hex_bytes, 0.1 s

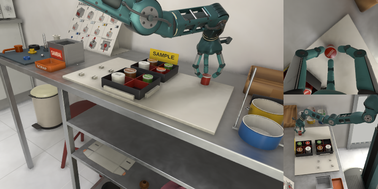R 290 261 739, 16 99 6, -16 9 -98, 43, tips 0 -28 153, 27 16 153, -26 15 153. Base. Camera 1173, 3 46 89, 100 -6 0

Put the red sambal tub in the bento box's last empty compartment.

7FB7FA831800800800C0F80081B8007EB7F48008147FA800800800800
